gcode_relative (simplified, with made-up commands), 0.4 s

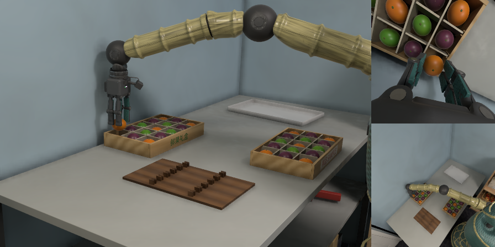R 1019 -24 881, 0 0 -100, -5 100 0, 44. Base. Camera 166 1323 1321, 39 -88 -28, -91 -41 3

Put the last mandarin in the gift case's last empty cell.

G91 G1 X0.1 Y-0.1 Z-24.6 A0.0 B0.0 C0.0 S41.3
